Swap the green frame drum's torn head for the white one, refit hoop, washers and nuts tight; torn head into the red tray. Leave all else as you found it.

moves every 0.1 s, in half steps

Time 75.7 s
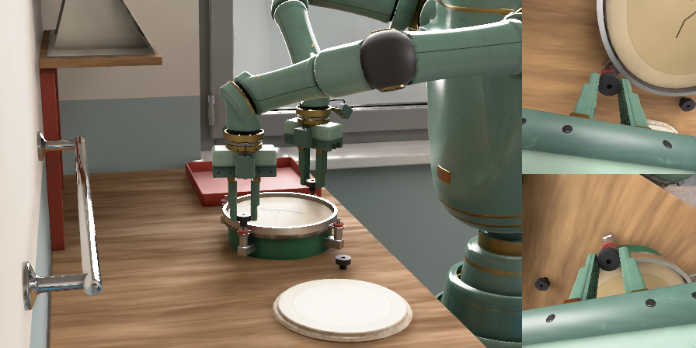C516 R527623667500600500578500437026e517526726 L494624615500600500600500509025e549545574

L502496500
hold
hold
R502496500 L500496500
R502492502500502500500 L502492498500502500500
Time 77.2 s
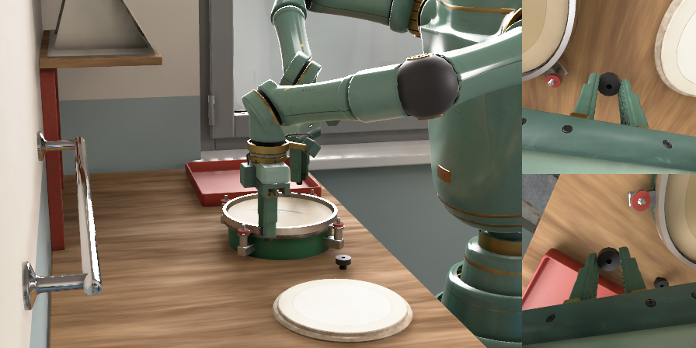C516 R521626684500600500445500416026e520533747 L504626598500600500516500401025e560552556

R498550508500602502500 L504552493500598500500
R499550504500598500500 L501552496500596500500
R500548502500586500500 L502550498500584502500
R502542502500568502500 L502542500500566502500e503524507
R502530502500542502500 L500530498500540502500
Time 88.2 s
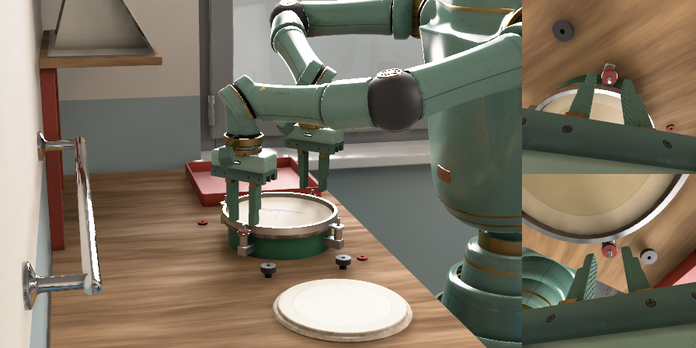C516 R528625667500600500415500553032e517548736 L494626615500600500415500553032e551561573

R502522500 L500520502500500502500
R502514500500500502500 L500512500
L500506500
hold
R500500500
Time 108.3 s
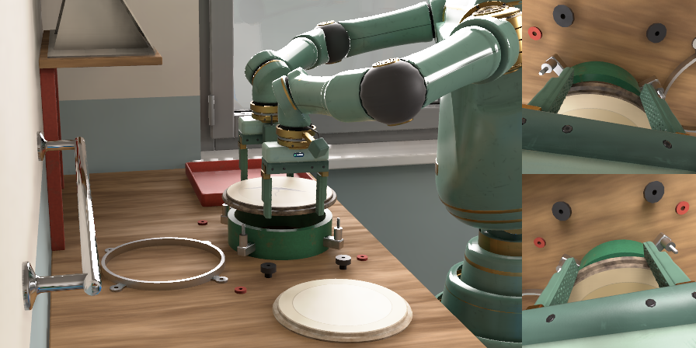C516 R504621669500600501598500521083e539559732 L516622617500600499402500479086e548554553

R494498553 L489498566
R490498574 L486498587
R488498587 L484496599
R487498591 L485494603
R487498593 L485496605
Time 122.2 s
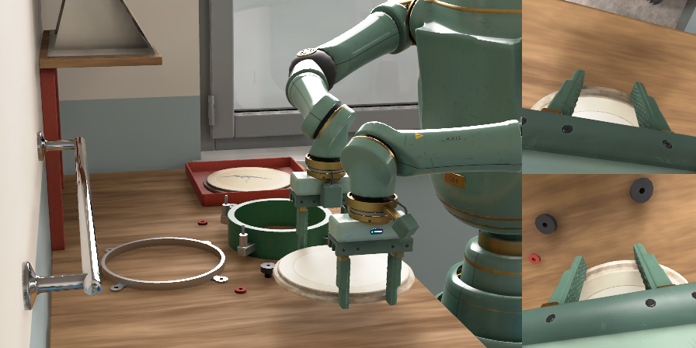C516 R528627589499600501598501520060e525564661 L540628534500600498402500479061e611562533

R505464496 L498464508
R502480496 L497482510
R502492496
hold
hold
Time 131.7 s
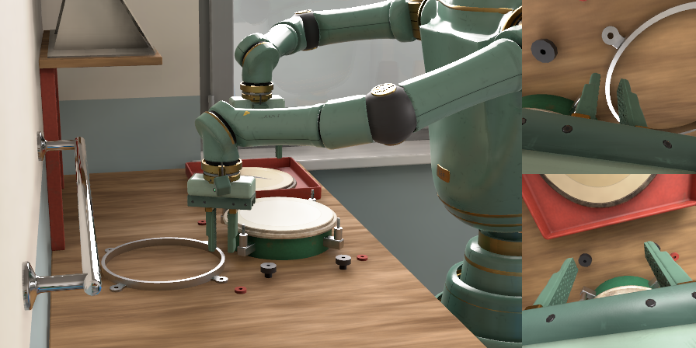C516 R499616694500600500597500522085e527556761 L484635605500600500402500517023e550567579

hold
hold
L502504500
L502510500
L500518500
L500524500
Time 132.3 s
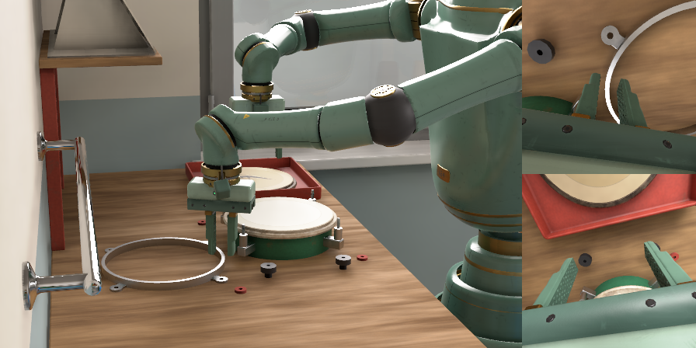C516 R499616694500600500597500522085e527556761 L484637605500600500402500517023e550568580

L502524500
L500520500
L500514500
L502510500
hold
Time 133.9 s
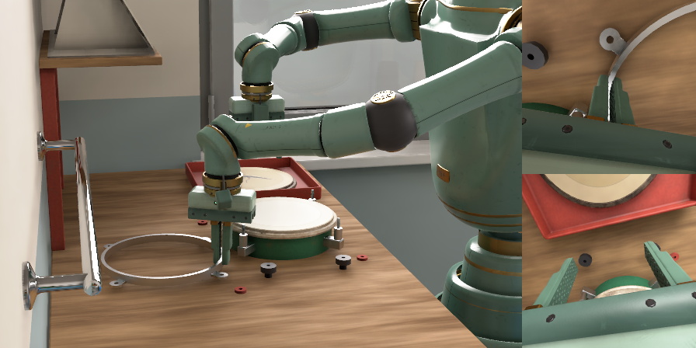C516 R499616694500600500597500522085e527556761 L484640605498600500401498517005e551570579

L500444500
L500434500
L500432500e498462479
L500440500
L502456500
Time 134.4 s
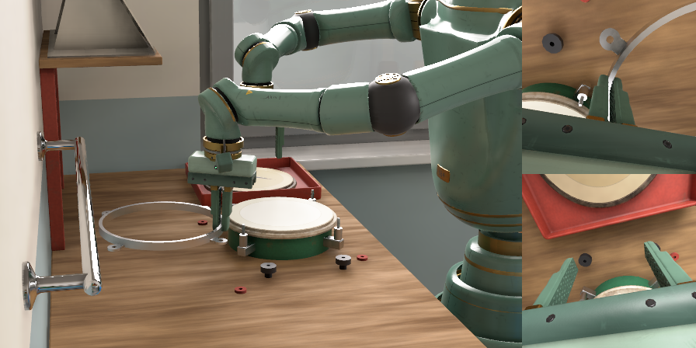C516 R499616694500600500597500522085e527556761 L484624605497600500401497517005e551562574

L502474500
L500488500
hold
hold
L512498509
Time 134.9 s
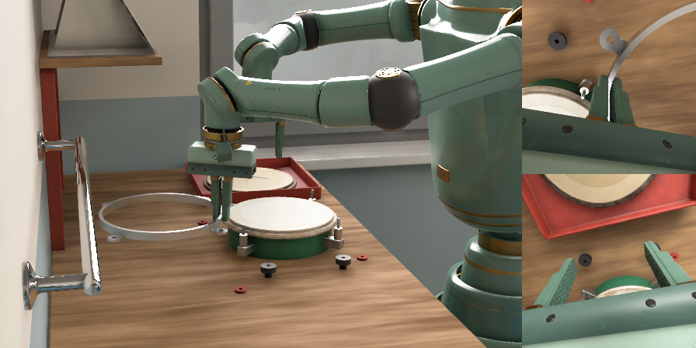C516 R499616694500600500597500522085e527556761 L484621605498600500401497517005e550560573

L527498518501500504500
L547498528
L565498539500502500500
L576498545
L579500550
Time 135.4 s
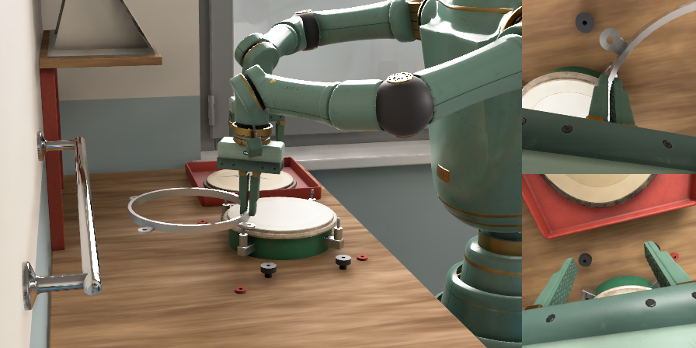C516 R499616694500600500597500522085e527556761 L498621613496600500402496517005e554561566

L581500550
L581498550
L581498550502502498500
L581498550
L579500550
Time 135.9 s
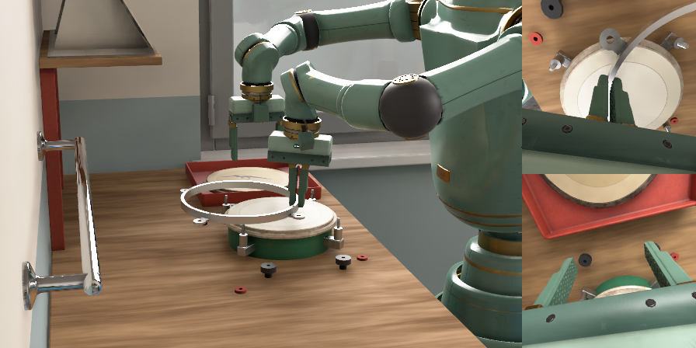C516 R499616694500600500597500522085e527556761 L520621627497600501402497518005e556561563

L574500546
L565504540
L549506531
L532506521
L516504512500502500500
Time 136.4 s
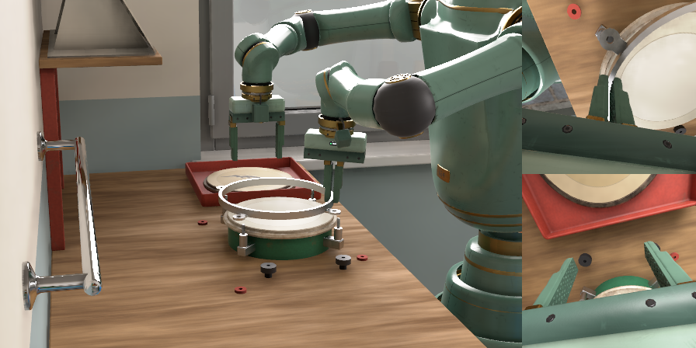C516 R499616694500600500597500522085e527556761 L535622637497600501402497518005e554562566

L507502504
hold
hold
hold
L502502500
L502504500
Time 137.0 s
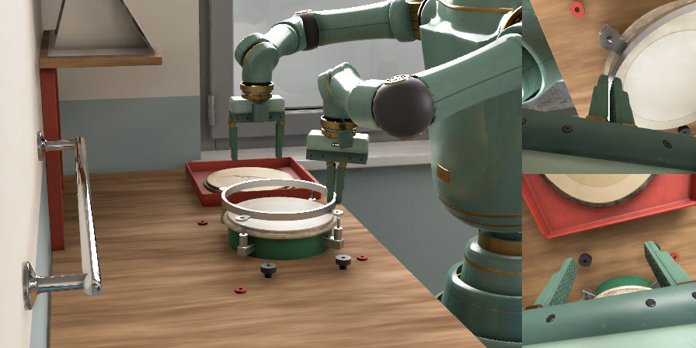C516 R499616694500600500597500522085e527556761 L536623637498600501402498518005e554562567

L502504498500498500500
L502502498
hold
L502498500
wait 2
L500500500
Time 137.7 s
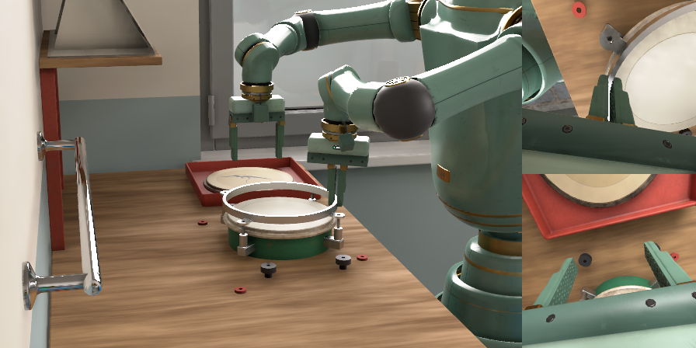C516 R499616694500600500597500522085e527556761 L537624637498600501402498518005e554563567

L502504500
L502508500
L500510500
L500514500
L502518500
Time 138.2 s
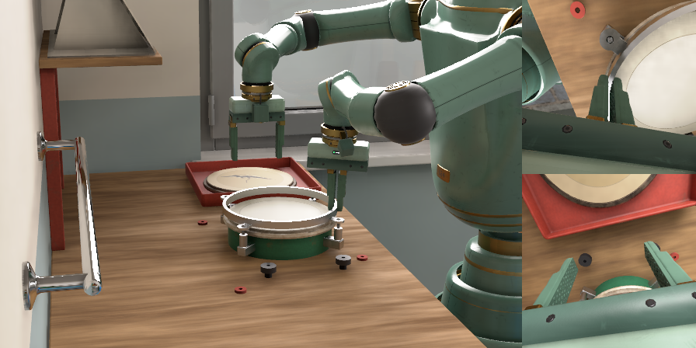C516 R499616694500600500597500522085e527556761 L537627637498600501402498518005e555565567

L502514500
L500508500
L500504500
hold
L502500500502500502500
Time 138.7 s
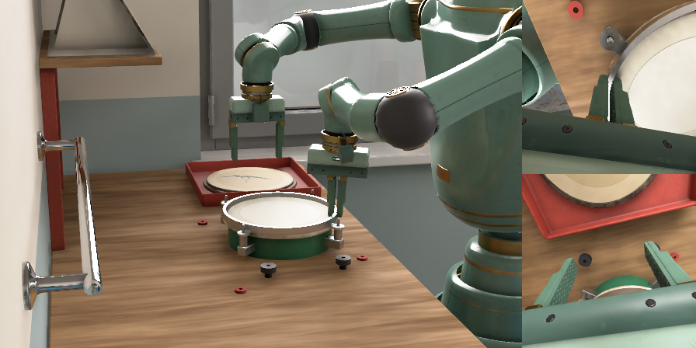C516 R499616694500600500597500522085e527556761 L537630637498600501402498518005e555566567

hold
hold
L500500500500500500520
hold
hold
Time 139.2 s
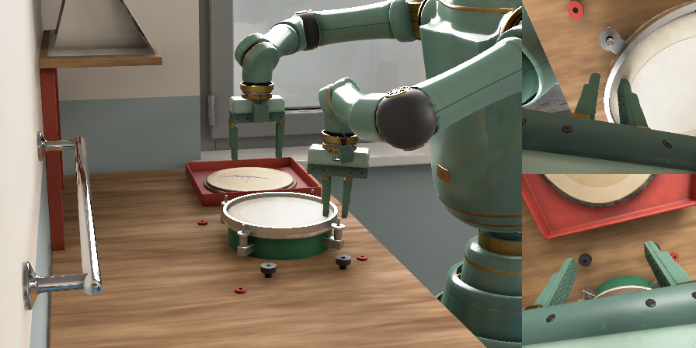C516 R499616694500600500597500522085e527556761 L537630637498600501402498518025e555566567

hold
hold
R500492500 L502490500500498500500
R498486498500498500495 L502478498500494500500
R492484490500494500500 L506464493500480500500
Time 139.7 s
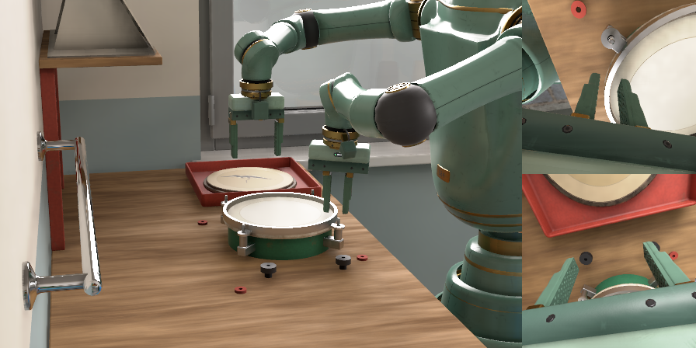C516 R498614693500600500597500524080e527555760 L537626637498600501401498514025e555565567

R480488477500486500487 L509454486500466498503
R460500457500476500500 L516462473500454498500
R442510438500464500487 L525476460502448498500
R430516426500456500500 L531488449502448498500
R427520421500454502488 L532498447500450498500
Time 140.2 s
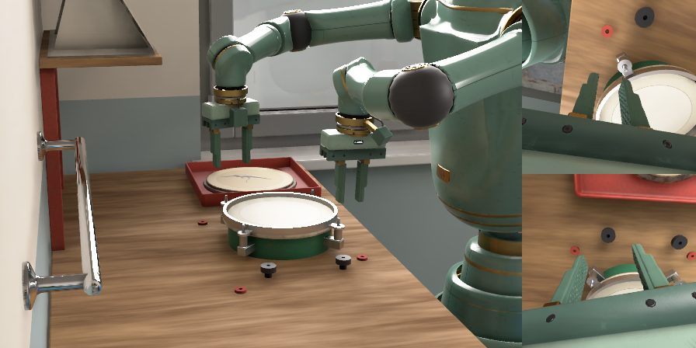C516 R484616678501600500585499552045e520554744 L543619627498600501405499468028e559556558

R432530426500454502500 L528514453500448498500
R442542438500454502490 L522530462500442498504e533516468
R460560459500456502500 L516552473500436498500e527534481
R476570477499460504497 L512568484500436498500
R488560489497472503500 L506560493500448498500
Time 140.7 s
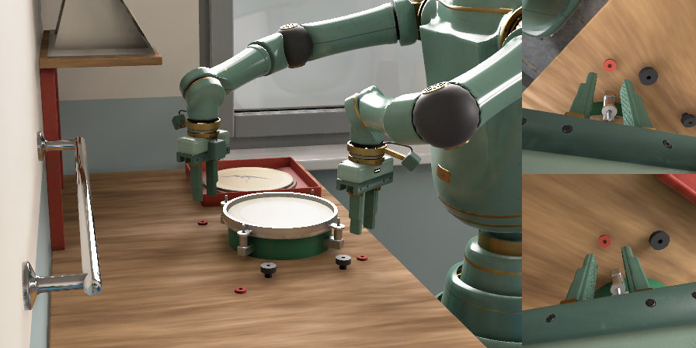C516 R473631666501600501558499581032e518559720 L548632619500600500437500422032e566562550

R495540495500482502500 L503540497500466500500
R500520500 L502520498500484500500
R500504500500498502500 L502504500
hold
hold
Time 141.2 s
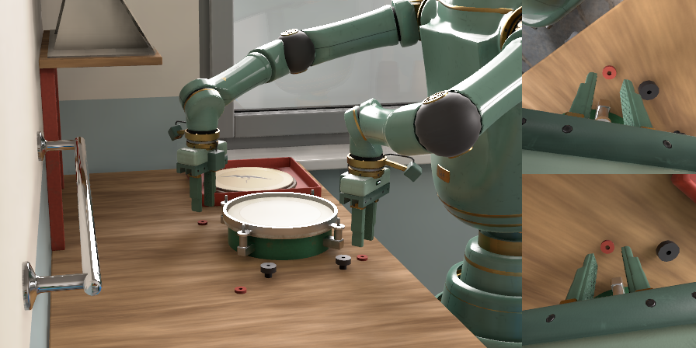C516 R472635665500600500554500584032e519562718 L548636619500600500446500416032e567565551

R500506498 L500504500
R500512498 L500510500
R500518500 L502518500
R498524500 L502524500
R498524500 L502524500
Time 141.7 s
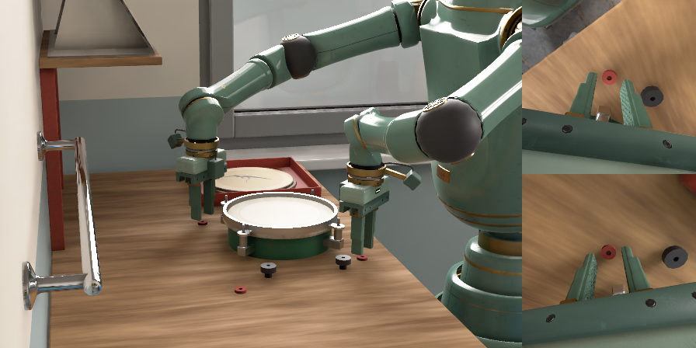C516 R472640665500600500554500584032e520565716 L548641619500600500446500416032e568567551

R500522500 L502522500
R500514500 L502514500
R500508500 L502508500
L500504500
hold
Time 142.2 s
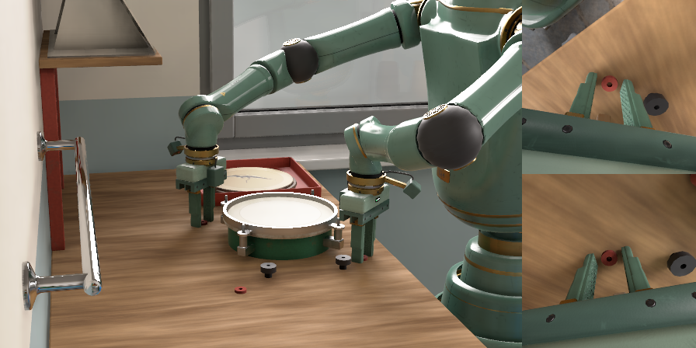C516 R471643665500600500554500584032e520567714 L548644619500600500446500416032e569570552

hold
R502498500500500500483 L502498500500500502484
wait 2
R500500500500500500494 L500498500500500500494
R500498500
R502486500 L500486500
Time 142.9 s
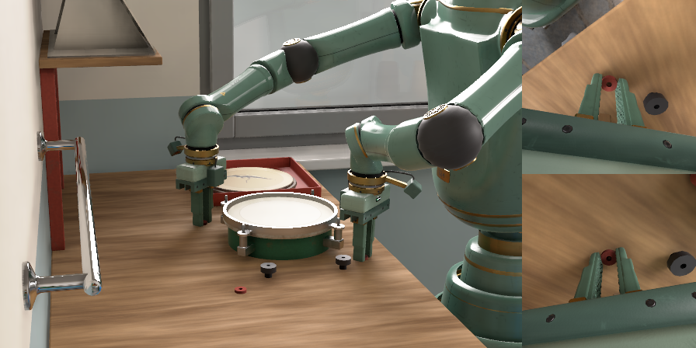C516 R471643665500600500554500584019e520567714 L548643619499600500446500416019e569570552

R502470500 L500470500
R502446500 L502446502
R504428499 L500426502
R511422494 L493420505
R523426489 L483424511
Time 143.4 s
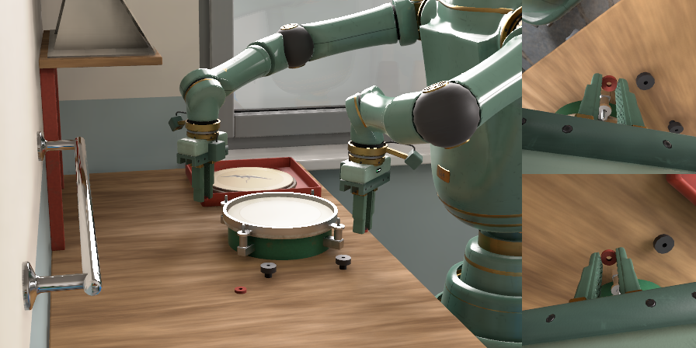C516 R472630665499600500554500584019e518558720 L548630619499600500446500416019e566560550

R541444478 L467444522
R558464469 L453464529
R551482474 L458482524
R537492481 L470492516500500500500
R521496488 L484496509
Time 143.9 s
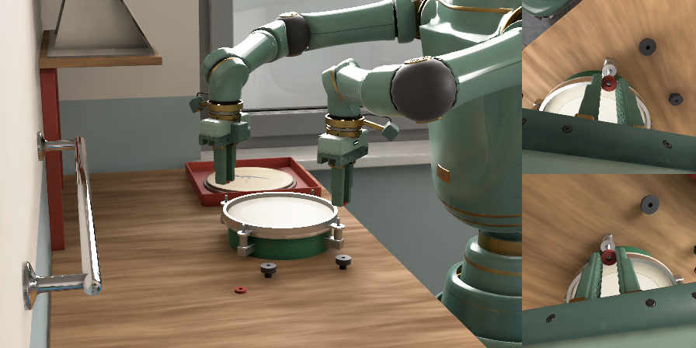C516 R484619658500600501554500584019e517554723 L538619625500600500446500416019e559553557

hold
hold
R502500500
L502502500
R500506500 L502506500
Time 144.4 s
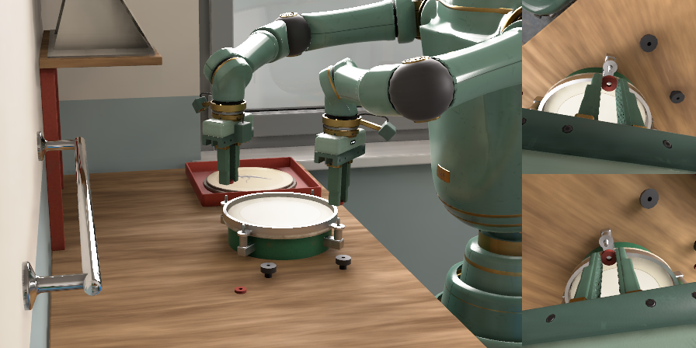C516 R485619658500600500554500584019e517554722 L537619625499600500446500416019e559553557

R498512500 L502512498
R498520500 L501520496
R496524501 L503524497
R498520502 L504522499
R498514500 L502516500
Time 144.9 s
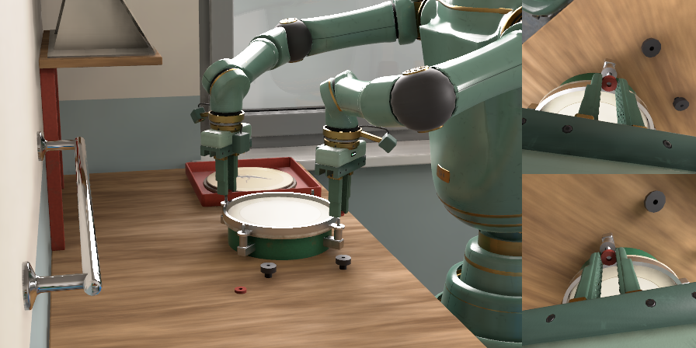C516 R484624658500600500554499584019e517557721 L537625625500600500446500416019e559557557

R500506500
hold
hold
R500500500
L500500498
hold
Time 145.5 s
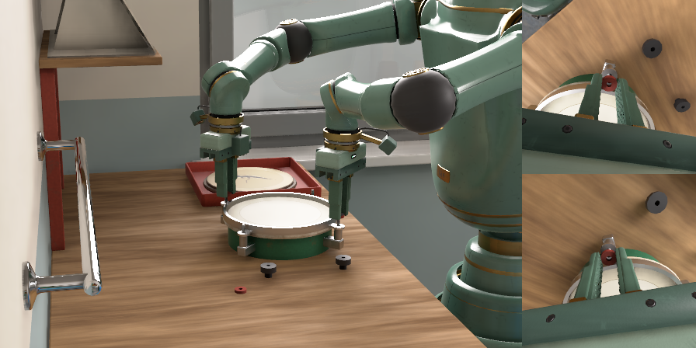C516 R484625658500600500554500584019e518557721 L537626624499600500446500416019e560558557

hold
R502500500 L500502500
R500504500 L500506500
R500510500 L502508500
R502512500 L502512500
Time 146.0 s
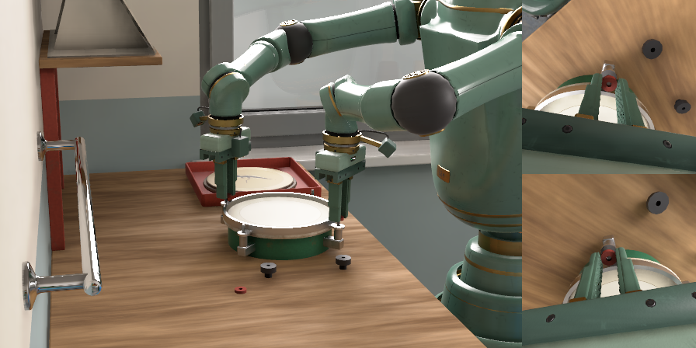C516 R484626658500600500554500584019e518558721 L537627624499600500446500416019e560559557

R502514500 L500514500
R500512500 L500512500
R500508500 L502508500
hold
hold
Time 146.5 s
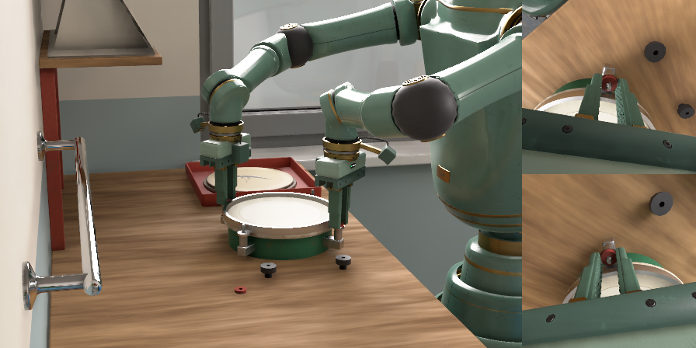C516 R484629657500600500554500584019e518559720 L537630624500600500446500416019e560561557

hold
R502500500500500500513 L500500500500500500513
hold
R500500500
L500498500
R502494500 L500494500
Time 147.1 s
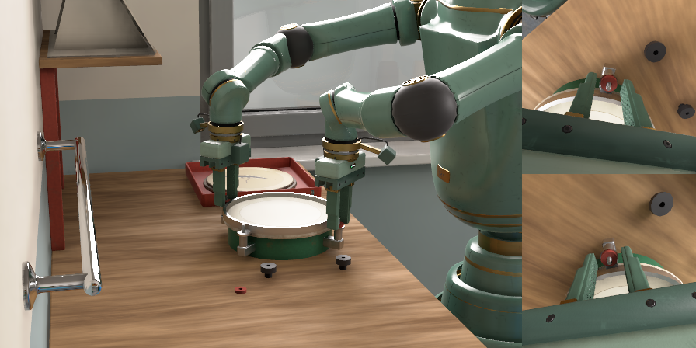C516 R484629657500600500554500584032e518560720 L537630624500600500446500416032e560561557

R502486500500498500500 L500486500500502500500
R507474504500490500500 L497472495500510500500
R517460506500478500500 L488456487500522500500
R534458513500466500500 L471454471500536500500
R556468524500452500500 L453466453498550500500
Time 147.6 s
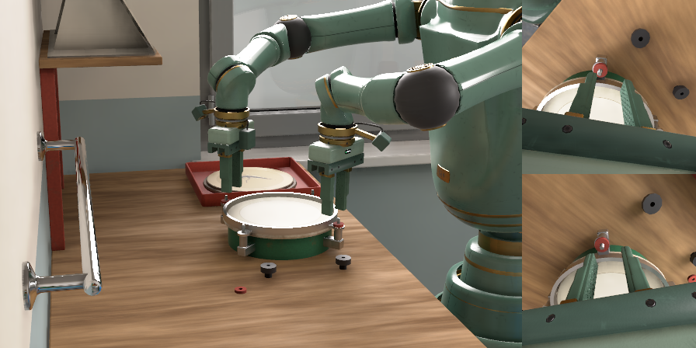C516 R488621659499600500540500592032e517554725 L534622621499600500433500426032e561555555

R575482532500444498500 L438480438498558500500
R586492537500440498500 L428490427498560500500e520514482
R590498538500438498500 L424498424500560500500e515518489
R590498538500438498500 L424500424500562500500e507514495
R592500538500440498500 L422500424498562502500
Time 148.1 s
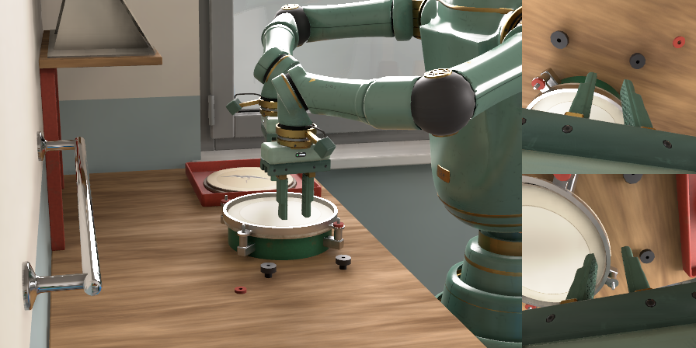C516 R510619669499600500484500599032e519550740 L514619602501600501403501474032e565557551

R592500538500440498500 L422500424498562502500
R586508537500438498500 L427508429498562502500
R575522532500438498500 L437524440500560502500
R557542522501442496500 L452544455500558502500
R538562514500444498500 L470564469497554503500
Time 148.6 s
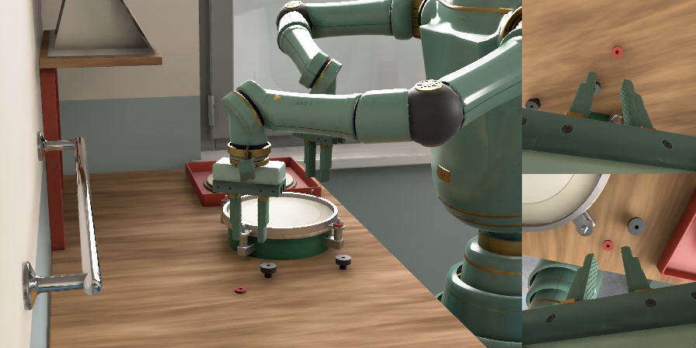C516 R530622678499600500437500577032e521550748 L497622585501600501404501526032e562563556

R523562509500454498500 L483566482497544503500
R513544505500468498500 L491550494500530502500
R505524503500484500500 L496530499500516502500
R502510502
L500502500
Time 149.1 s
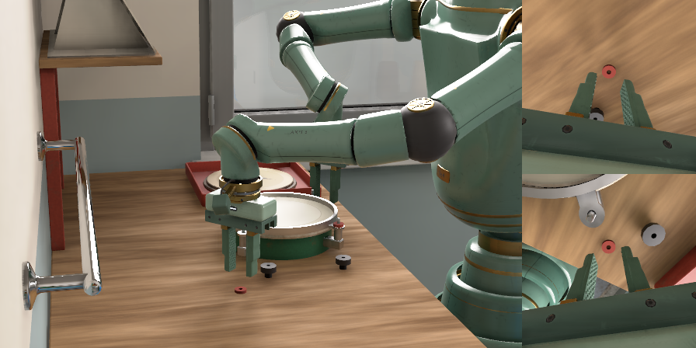C516 R534635679500600500416500554032e521555746 L493635582500600500416500554032e561569560

R500500500500500500500
hold
R502498500
R502500500 L500500500
R502506500 L500506500
R502514500 L502516500
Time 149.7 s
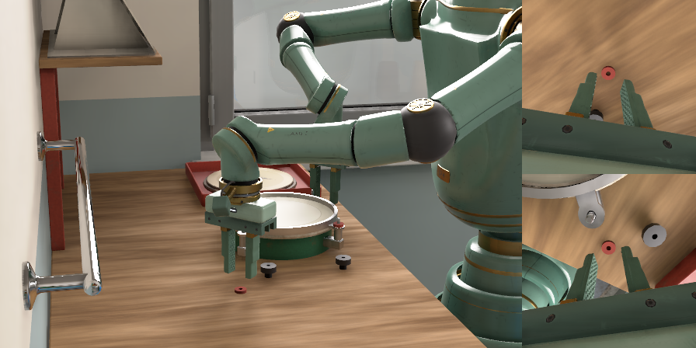C516 R534636679500600500416500554032e521555746 L493637581500600500416500554032e561570560

R500522500 L502524500
R500526500 L500526500
R502526500 L500524500
R502520498 L502520500
R502512500 L502512500
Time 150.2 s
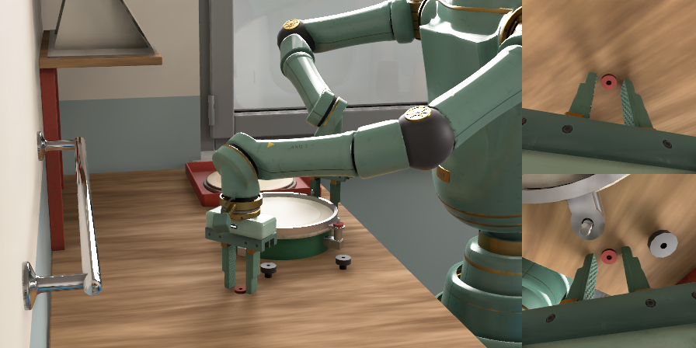C516 R535642679500600500416500554032e521559745 L493643581500600500416500554032e561573562

L500504498
R500500500 L500500500
hold
hold
hold
R502498500500500500483 L500498500500500500483
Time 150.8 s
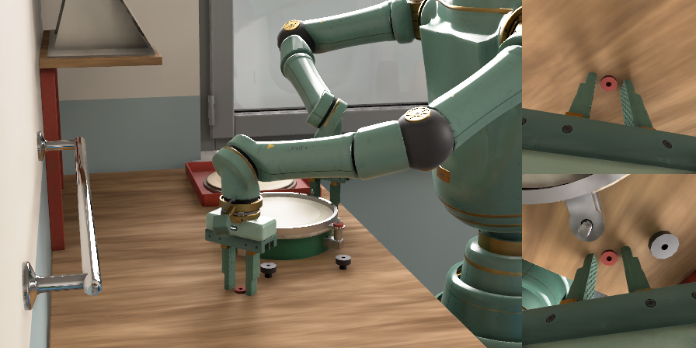C516 R535643679500600500416500554029e522560745 L493644581500600500416500554032e561573563

hold
R500500500
L502500500
R502500500500500500494
hold
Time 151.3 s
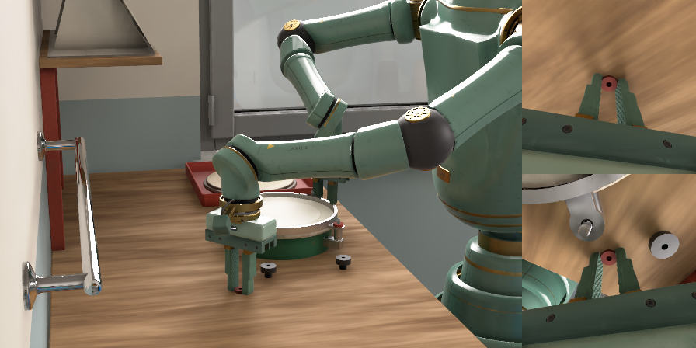C516 R535643679500600500416500554018e522560745 L493644581500600500416500554019e561573563

R500492500 L500492500
R500482500 L500480500500500500494
R500462500 L502460500
R500442498 L503438503
R500428498 L503426507
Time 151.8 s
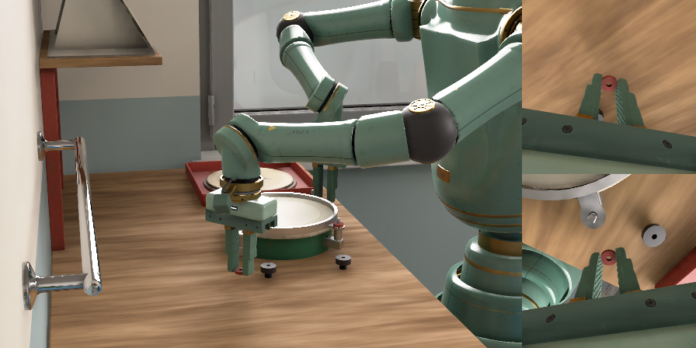C516 R534633679500600500416500554018e521555746 L493633582499600500416499554019e561570560

R499424496500500500500 L501422513
R496436491 L502432531
R491454484 L503452554
R487472475 L503472574
R484486470 L504486589
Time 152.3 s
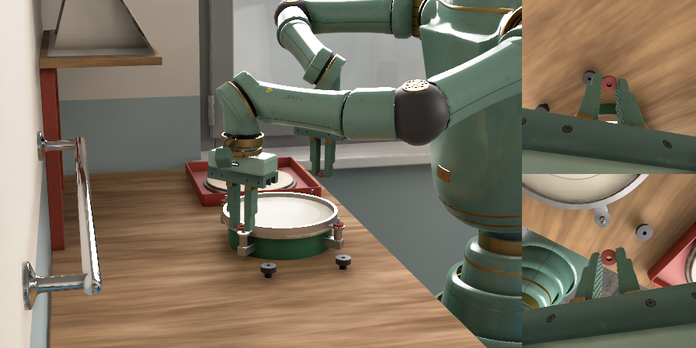C516 R532620675500600500416500554018e520546745 L493620595500600500416500554019e558563561

R482492470 L505492593e473490539
R484494470 L503494591
R487494475 L504496577
R491496484 L503498554
R496498491 L502498529
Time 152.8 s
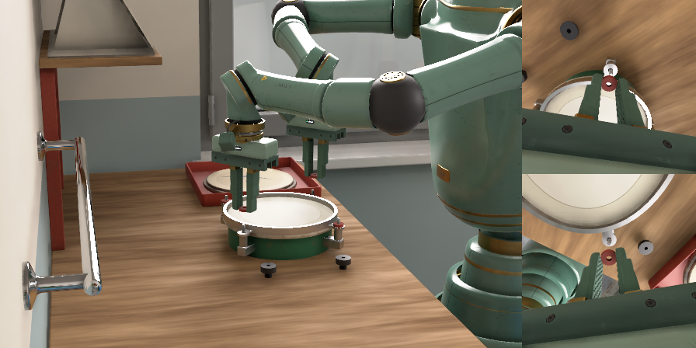C516 R528618668500600500416500554018e518546738 L494619614500600500416500554019e552561571

R499498496 L502498511
hold
hold
hold
R500506500 L500504500
R500512500 L500512498
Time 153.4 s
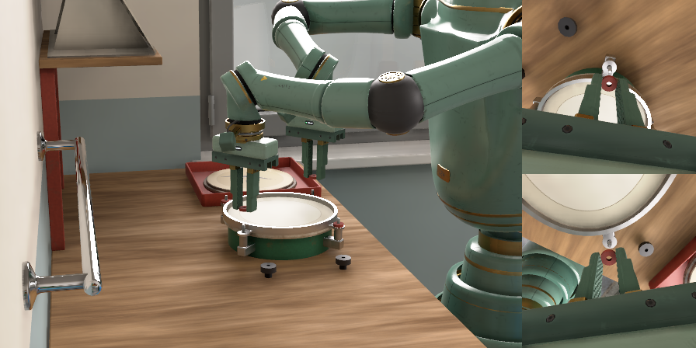C516 R528619668500600500416500554018e518546738 L494620616500600500416500554019e551562572

R498520500 L498520498
R498526500 L497524497
R498522500 L498522498
R498514500 L500514498
R502506500 L500506498
